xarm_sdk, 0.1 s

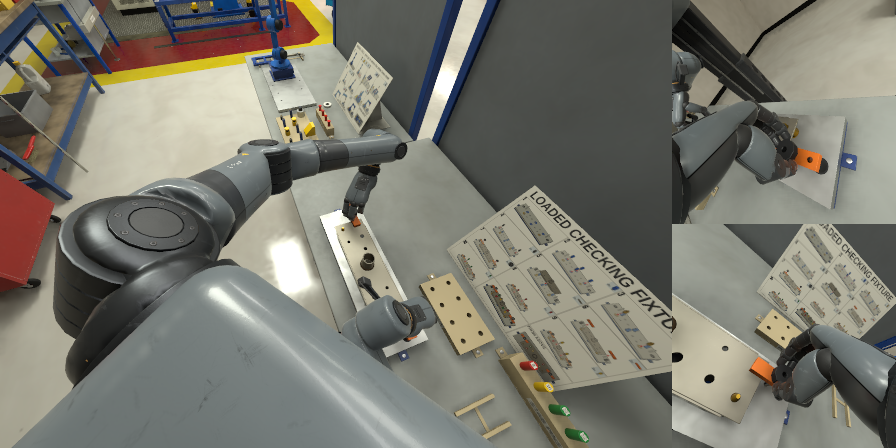R 322 -29 94, -1 0 -100, 80 -61 -1, 24, tips 15 27 123, 25 66 124, 6 69 124, -14 42 57. L 535 258 94, 0 1 -100, 99 16 0, 29, tips 16 -24 123, 26 -70 124, 6 -69 125, -14 -43 57. Base. Camera 110 40 729, 46 31 -84, 56 -83 0
right.set_servo_cartesian([321.6, -29.4, 94.3, -179.5, 0.1, 52.7])
right.set_gripper_position(211)
right.move_thumb(14.7, 27.0, 122.9)
right.move_index(25.2, 65.7, 124.0)
right.move_middle(5.6, 68.8, 124.5)
right.move_ring(-13.5, 42.4, 56.7)
left.set_servo_cartesian([535.3, 257.9, 93.9, 180.0, -0.4, 99.3])
left.set_gripper_position(261)
left.move_thumb(15.7, -23.5, 123.4)
left.move_index(25.6, -69.9, 124.3)
left.move_middle(5.6, -69.0, 124.6)
left.move_ring(-13.6, -43.0, 56.6)
base.move(0.0, 0.0, 0.0)

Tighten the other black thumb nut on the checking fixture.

right.set_servo_cartesian([320.7, -31.4, 95.2, -179.5, 0.4, 52.3])
right.set_gripper_position(82)
right.move_thumb(24.7, 54.0, 113.9)
right.move_index(24.4, 55.5, 120.9)
right.move_middle(5.6, 56.2, 120.0)
right.move_ring(-13.3, 42.0, 57.1)
left.set_servo_cartesian([534.2, 257.5, 93.5, 180.0, -0.2, 123.2])
left.set_gripper_position(355)
left.move_thumb(16.4, -17.8, 123.4)
left.move_index(26.6, -75.5, 124.3)
left.move_middle(5.6, -75.1, 124.6)
left.move_ring(-13.6, -42.0, 60.1)
base.move(0.0, -0.1, 0.0)
